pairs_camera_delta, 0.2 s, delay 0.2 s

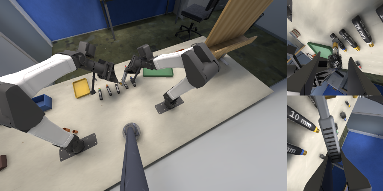R -118 -164 683, -77 -6 64, -58 -34 -74, 21. L -184 -89 613, 64 12 76, -72 -27 64, 59. Camera 626, 0 -47 -88

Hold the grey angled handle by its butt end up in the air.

R: position x=+0 y=+0 z=+0 rotation rx=+0.1 ry=+0.1 rz=+0.0 grip=-5 | L: position x=+8 y=-6 z=-2 rotation rx=-27.1 ry=-14.8 rz=-36.7
